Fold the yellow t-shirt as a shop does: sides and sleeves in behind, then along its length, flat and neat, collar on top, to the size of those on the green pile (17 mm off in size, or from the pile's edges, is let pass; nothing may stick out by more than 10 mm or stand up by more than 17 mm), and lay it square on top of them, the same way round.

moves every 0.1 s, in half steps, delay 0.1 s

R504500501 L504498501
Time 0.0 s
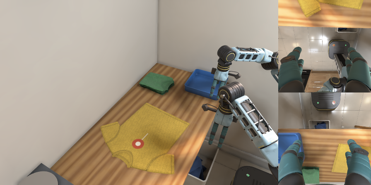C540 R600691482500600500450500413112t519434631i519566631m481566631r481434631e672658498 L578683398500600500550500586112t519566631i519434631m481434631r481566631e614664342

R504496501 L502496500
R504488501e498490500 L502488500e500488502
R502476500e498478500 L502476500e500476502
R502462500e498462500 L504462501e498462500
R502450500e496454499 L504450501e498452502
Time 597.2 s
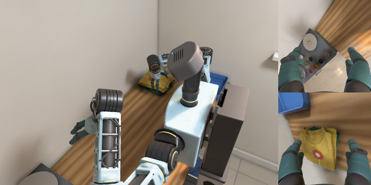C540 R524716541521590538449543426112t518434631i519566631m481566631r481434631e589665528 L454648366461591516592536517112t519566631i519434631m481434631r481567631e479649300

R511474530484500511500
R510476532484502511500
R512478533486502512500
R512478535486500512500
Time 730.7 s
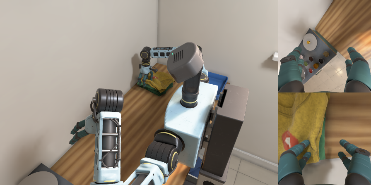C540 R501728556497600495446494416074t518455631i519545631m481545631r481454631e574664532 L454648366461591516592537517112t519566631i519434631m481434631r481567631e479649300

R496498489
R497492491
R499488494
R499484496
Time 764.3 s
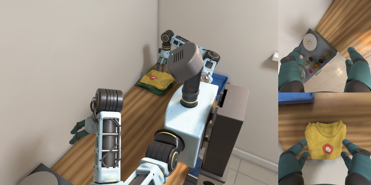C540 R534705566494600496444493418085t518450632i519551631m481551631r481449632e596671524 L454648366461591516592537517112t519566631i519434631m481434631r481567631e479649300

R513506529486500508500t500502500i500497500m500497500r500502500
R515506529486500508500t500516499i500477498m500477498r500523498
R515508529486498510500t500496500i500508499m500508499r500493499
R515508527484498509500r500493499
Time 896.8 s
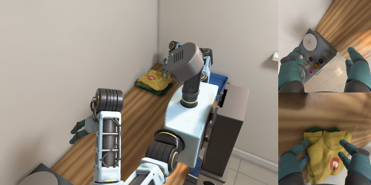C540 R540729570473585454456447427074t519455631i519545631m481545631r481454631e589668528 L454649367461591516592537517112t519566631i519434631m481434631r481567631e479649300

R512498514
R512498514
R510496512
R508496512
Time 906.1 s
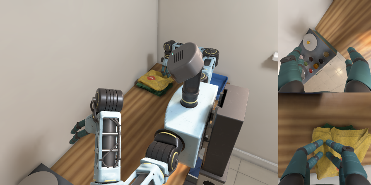C540 R539727573493599489447487416004t519489632i519510631m481510632r481488632e597667525 L454649366461591516592537517112t519566631i519434631m481434631r481567631e479649300

R488478508
R479480516
R472482521
R467486523
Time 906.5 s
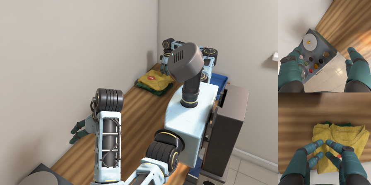C540 R537724575493599489448487416004t519490632i519510631m481510631r481490631e595666526 L454649366461591516592537517112t519566631i519434631m481434631r481567631e479649300

R467490523502498498500
R469496523
R474498522
R476500520
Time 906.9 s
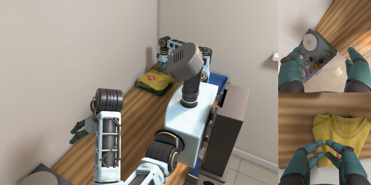C540 R532722579494599489448488415004t519490632i519510631m481510631r481490631e587666529 L454649366461591516592537517112t519566631i519434631m481434631r481567631e479649300

R476502518
R477504516
R479506514
hold
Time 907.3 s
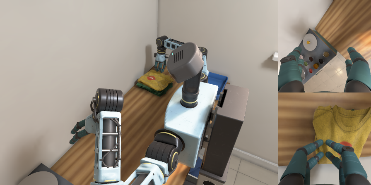C540 R527723583494599489448488415004t519490632i519510631m481510631r481490631e581666530 L454649366461591516592537517112t519566631i519434631m481434631r481567631e479649300

hold
hold
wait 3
R500502498
R500506498
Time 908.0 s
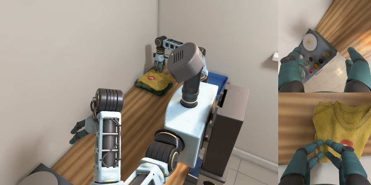C540 R526723584494599490448488415004t519490632i519510631m481510631r481490631e579667531 L454649366461591516592537517112t519566631i519434631m481434631r481567631e479649300

R500510498
R500510498
R500510498
R501510496
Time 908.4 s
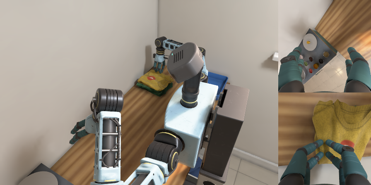C540 R526725584494599490448488415004t519490632i519510631m481510631r481490631e579667531 L454649366461591516592537517112t519566631i519434631m481434631r481567631e479649300

R499510496
R499510496
R499510496
R501510494
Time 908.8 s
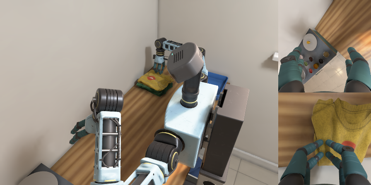C540 R526727583494599490448488415004t519490632i519510631m481510631r481490631e579667531 L454649366461591516592537517112t519566631i519434631m481434631r481567631e479649300

R501510494
R501510496
R499510496
R499510496
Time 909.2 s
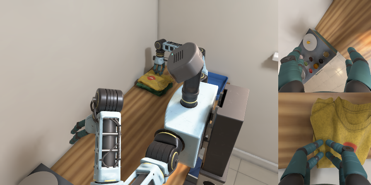C540 R526729583494599490448488415004t519490632i519510631m481510631r481490631e579668531 L454649366461591516592537517112t519566631i519434631m481434631r481567631e479649300

R499510496
R501508496
R501506496
R500506498
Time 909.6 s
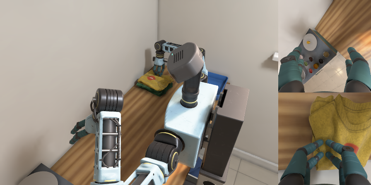C540 R525731582494599490448488415004t519490632i519510631m481510631r481490631e579668531 L454649366461591516592537517112t519566631i519434631m481434631r481567631e479649300

R500506498t500501499
R500508498m500501499
Rt499500499
R500504498i500500499
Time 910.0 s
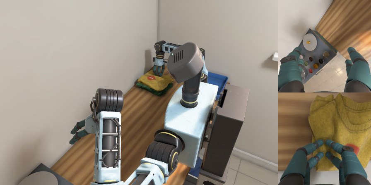C540 R525732582494599490448488415003t519490631i519510631m481510631r481490631e579668531 L454649366461591516592537517112t519566631i519434631m481434631r481567631e479649300

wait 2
Ri500498499m500499500r500502499
R500504498t501505498i500491496m500492497r500510496
Rt501510496i500483492m500484493r500517492
R500504498t500512494i500481490m500481490r500519490
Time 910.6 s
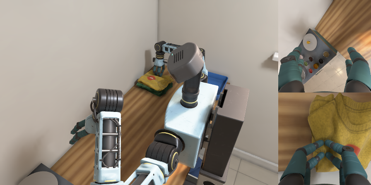C540 R525732582494599490448488415000t518492630i519506629m481508630r481494630e579668531 L454649366461591516592537517112t519566631i519434631m481434631r481567631e479649300

R500504498t500510496i500485493m500484492r500516492
Rt500507497i500488495m500487494r500513494
Rt500506498i500490496m500489495r500511495
Rt500505498i500492496m500491496r500509496
Rt500504499i500494497m500493497r500507497
Rt500502499i500496498m500495498r500504498
Rt500501500i500498499m500497499r500503499
Ri500499500m500499500r500501500
Rt500500501i500500501r500501500
Rm500499500
Rm500499500r500500501
Ri500501500m500500501
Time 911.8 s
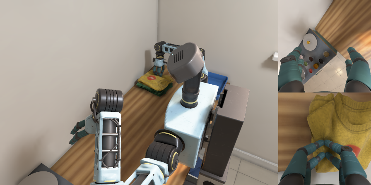C540 R525732582494599490448488415000t519492630i519506630m481508631r481494630e578668531 L454649366461591516592537517112t519566631i519434631m481434631r481567631e479649300

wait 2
R502498500
R502490498
R500482498
R500478498
R500476498
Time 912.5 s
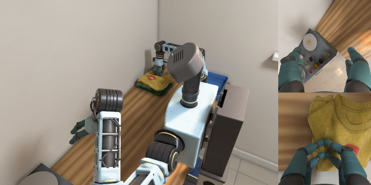C540 R525731582494599490448488415000t519492631i519507630m481508631r481494631e579668531 L453649366461591516592536517112t519566631i519434631m481434631r481567631e479649300

R502476498
R502476498
R500476500
R496476501502502498500
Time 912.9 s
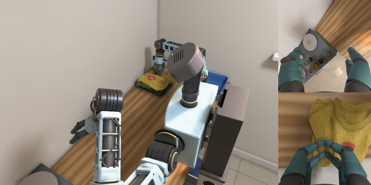C540 R525727582494599490448488415000t519492631i519507630m481508631r481493631e579667531 L454649366461591516592537517112t519566631i519434631m481434631r481567631e479649300

R489478504504502499500t500498500i500503501m500502500r500496500
R482480509507502497500
R475482514507500497500i500503501r500497500
R472486517507500497500
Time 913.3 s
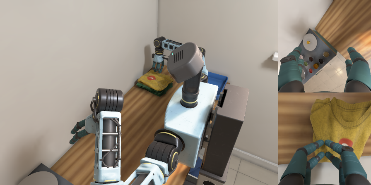C540 R524724583495600492447490416002t519490631i519508631m481509631r481491631e578667531 L454649366461591516592537517112t519566631i519434631m481434631r481567631e479649300

R472490517505500497500
R475494516
R477498514
R477500512
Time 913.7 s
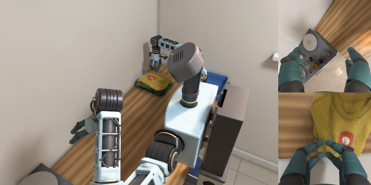C540 R519722586497600494447493415004t519490631i519510631m481510631r481490631e571667532 L454649366461591516592537517112t519566631i519434631m481434631r481567631e479649300

R479502513502500500500
R480504511
R484506509
R489504506
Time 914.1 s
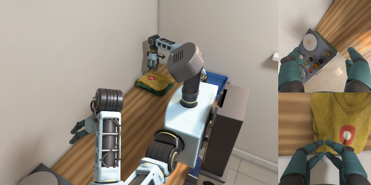C540 R515723589497600494447494415004t519490631i519510631m481510631r481490631e565667532 L454649366461591516592537517112t519566631i519434631m481434631r481567631e479649300

hold
hold
hold
hold
R500500498
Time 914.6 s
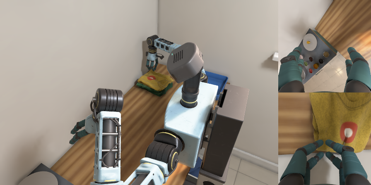C540 R514723590497600495447494415004t519490631i519510631m481510631r481490631e562667532 L454649366461591516592537517112t519566631i519434631m481434631r481567631e479649300

R500504498
R500508498
R502510498
R502510498
R502510498
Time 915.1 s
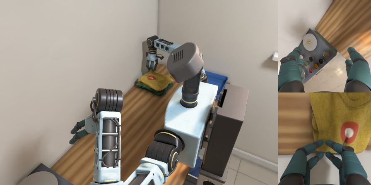C540 R513725590497600495447494415004t519490631i519510631m481510631r481490631e562668532 L454649366461591516592537517112t519566631i519434631m481434631r481567631e479649300

R502510498
R500508498
R500508498
R500508498
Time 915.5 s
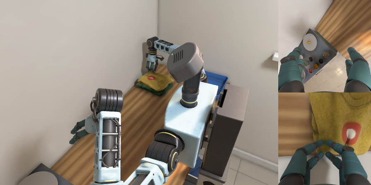C540 R514727590497600495447494415004t519490631i519510631m481510631r481490631e562668532 L454649366461591516592537517112t519566631i519434631m481434631r481567631e479649300

R502510498
R502510498
R502510498
R500508498
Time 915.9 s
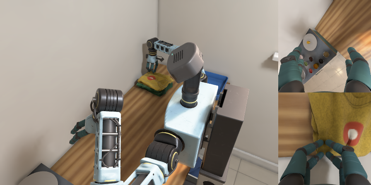C540 R514728590497600495447494415004t519490631i519510631m481510631r481490631e562669532 L454649366461591516592537517112t519566631i519434631m481434631r481567631e479649300

R500508498
R500508498
R500508498
R500508498
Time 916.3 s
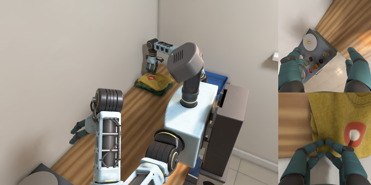C540 R514730590497600495447494415004t519490631i519510631m481510631r481490631e562670532 L454649366461591516592537517112t519566631i519434631m481434631r481567631e479649300

R500506498
R502506498
R502506498
R502506498
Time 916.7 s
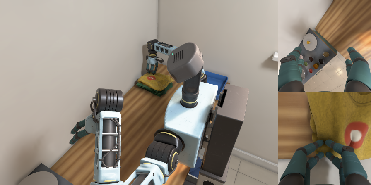C540 R513732590497600495447494415004t519490631i519510631m481510631r481490631e561670532 L454649366461591516592537517112t519566631i519434631m481434631r481567631e479649300

R500504498
Rt500500501i500501500
R500502498
hold
hold
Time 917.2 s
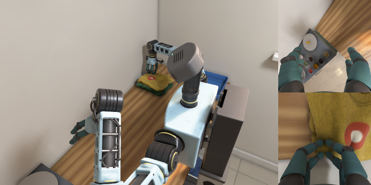C540 R513732590497600495447494415004t519490632i519510631m481510631r481490631e561670532 L454649366461591516592537517112t519566631i519434631m481434631r481567631e479649300

Rr500499501
R502504498
hold
hold
R500504498i500502501
Rt500500499
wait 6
Rt500500501
Rr500498500
Ri500502501
hold
hold
hold
hold
R502498500i500502501
R502492500
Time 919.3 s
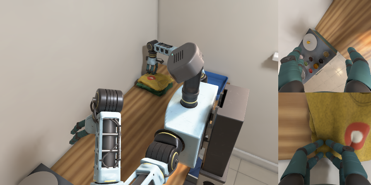C540 R513733590497600495447494415004t519490631i519510631m481510631r481489631e561670532 L454649366461591516592537517112t519566631i519434631m481434631r481567631e479649300

R502488500r500499501
R500484498
R500482498r500500501
R500480498i500501500r500501500
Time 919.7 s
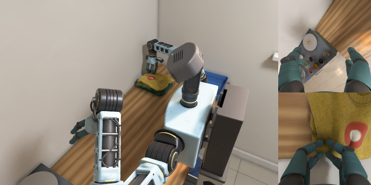C540 R513731590497600495447494415005t519490631i519511632m481510631r481489632e562670532 L454649366461591516592537517112t519566631i519434631m481434631r481567631e479649300

R502480498i500499500
R502480498i500499499
R502480498
R501482496
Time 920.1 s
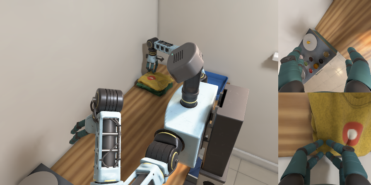C540 R514728590497600495447494415005t519490631i519511631m481510631r481489632e562669532 L454649366461591516592537517112t519566631i519434631m481434631r481567631e479649300

R502482488505502497500e516488503
R504484476509504494500e534486502
R506484454514504492500
R510484435514504490500
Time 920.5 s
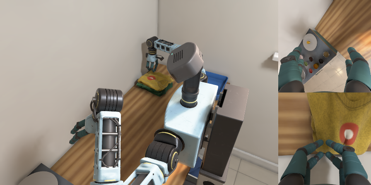C540 R514725588499600498446498416004t519490631i519510631m481510631r481489632e565667532 L454649367461591516592537517112t519566631i519434631m481434631r481567631e479649300

R513484417514504490500
R515488407514504490500
R513490405514504490500
R513494407512504492500
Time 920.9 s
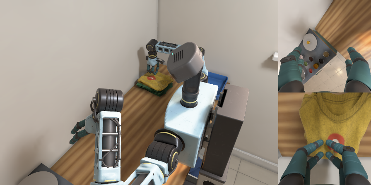C540 R516723575505600508444509418004t519490631i519510631m481510631r481489632e577666531 L454649366461591516592536517112t519566631i519434631m481434631r481567631e479649300

R514496413
R513498419
R514500425
R513502429
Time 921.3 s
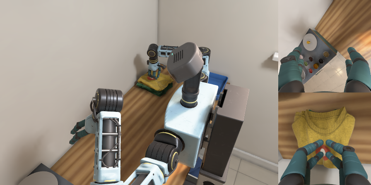C540 R518722560507599512443514419004t519490631i519510631m481510631r481489632e585666529 L454649366461591516592536517112t519566631i519434631m481434631r481567631e479649300

R513502431
R510504433
R509504437
R508504445
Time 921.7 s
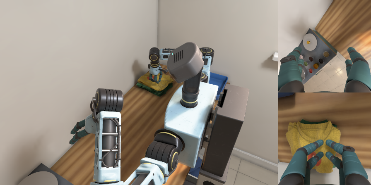C540 R519723549507599512443514419004t519490631i519510631m481510631r481489632e590666528 L454649366461591516592536517112t519566631i519434631m481434631r481567631e479649300

R507502463
hold
R503500492
hold
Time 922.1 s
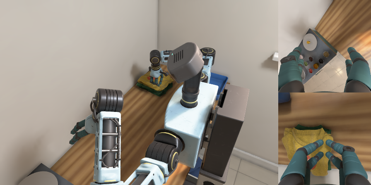C540 R520723543508599512443514419004t519490631i519510631m481510631r481489632e592666527 L454649366461591516592537517112t519566631i519434631m481434631r481567631e479649300

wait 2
R500502498
R500506498
R500510498
R502512500
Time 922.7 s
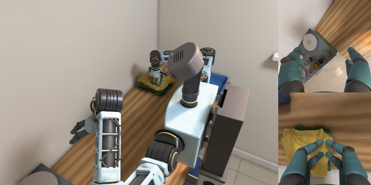C540 R520724543508599511443514419004t519490631i519510631m481510631r481489632e592666527 L454649366461591516592537517112t519566631i519434631m481434631r481567631e479649300

R502512500
R502512500
R502512498
R500512498
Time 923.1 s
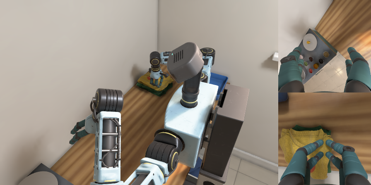C540 R520726543508599511443514419004t519490631i519510631m481510631r481489632e592666527 L454649366461591516592537517112t519566631i519434631m481434631r481567631e479649300

R502512500
R503510505
R507510507
R509508508
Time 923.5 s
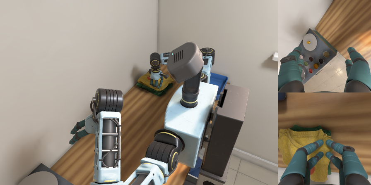C540 R520728543508599511443514419004t519490631i519510631m481510631r481489632e592666527 L454649366461591516592537517112t519566631i519434631m481434631r481567631e479649300

R508508510
R506506509
R506506509
R506506509
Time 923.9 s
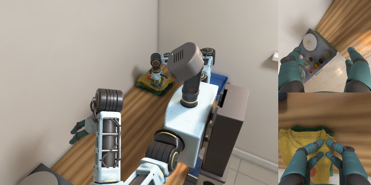C540 R521730545508599511443514419004t519490631i519510631m481510631r481489632e592666527 L454649366461591516592537517112t519566631i519434631m481434631r481567631e479649300

R508508510
R507508507
R504506503
R502506500
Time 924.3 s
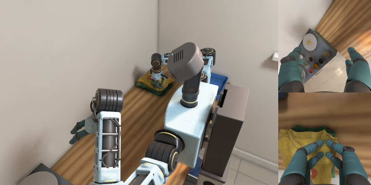C540 R522731547508599511443514419004t519490631i519510631m481510631r481490631e593666526 L454649366461591516592537517112t519566631i519434631m481434631r481567631e479649300

R502506500
R502506500
R502506500
hold
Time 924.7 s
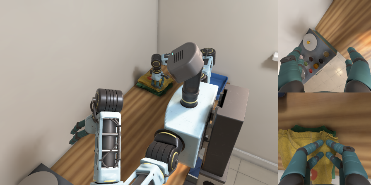C540 R522732547508599511443514419004t519490631i519510631m481510631r481490631e593667526 L454649366461591516592537517112t519566631i519434631m481434631r481567631e479649300

hold
Rt500500499i500499500
hold
Rr500500499
R502504500
hold
R502506500i500500501
Rt500500501
Rr500500501
hold
Ri500501500
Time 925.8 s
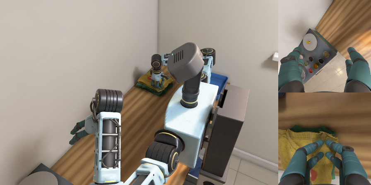C540 R522733547507599512443514419003t519490631i519509631m481510631r481490631e592667527 L454649366461591516592536517112t519566631i519434631m481434631r481567631e479649300

hold
hold
Rm500501501r500499500
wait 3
Rt500500499
hold
Rm500502501
hold
Ri500502500
hold
Rt500500501i500502501
hold
R504500501
R504494501
R506488499
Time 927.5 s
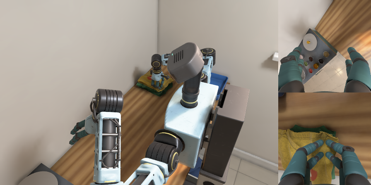C540 R522732547507599512443514419004t519490631i519510631m481510631r481490631e593667526 L454649366461591516592536517112t519566631i519434631m481434631r481567631e479649300

R506482499r500500501
R505476497i500500501
R505474497i500499500
R503472496i500499499m500499499r500500499
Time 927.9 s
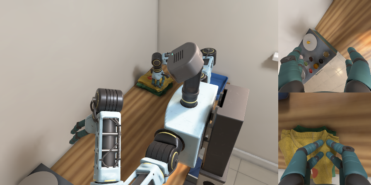C540 R523729547508599512443514419005t519490631i519511632m481511632r481490632e594666526 L454649366461591516592537517112t519566631i519434631m481434631r481567631e479649300

R503470496t500497499i500502499m500502499r500498499
R502466498t500486499i500514499m500514499r500486499
R504466501t500474500i500526500m500526500r500474500
R504464503498500502500t500466500i500535500m500535500r500465500
